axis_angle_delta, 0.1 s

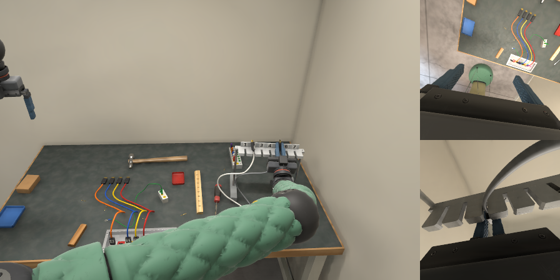R 833 -966 280, 92 -20 33, 21 98 0, 10. L 758 -30 526, 0 0 -100, 0 -100 0, 110. Camera -152 -491 1003, 82 -15 -56, -16 -99 3

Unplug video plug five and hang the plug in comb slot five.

right position: 0.5 -0.1 -0.2; rotation: 0.07 0.28 0.96 0.2; gripper: 2.5
left position: 0.1 0.0 -0.1; rotation: -0.01 0.96 -0.28 0.1
